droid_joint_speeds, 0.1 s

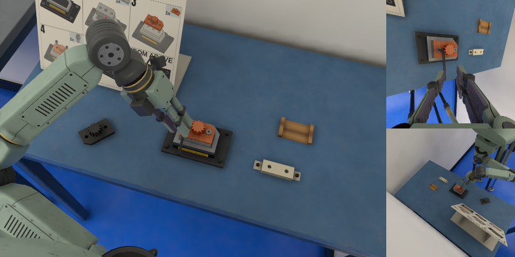R joints -91 96 55 116 47 96 -51, 555 101 160, 11 -46 -88, 19 -86 47, 26. Torso joints 569. Base. Camera 246 -97 796, 44 22 -87, 48 -88 1

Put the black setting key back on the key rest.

[-0.42, -0.90, 0.06, 0.08, -0.12, -0.33, 0.20, 0.78, 0.000, 0.000, 0.000, 0.00]
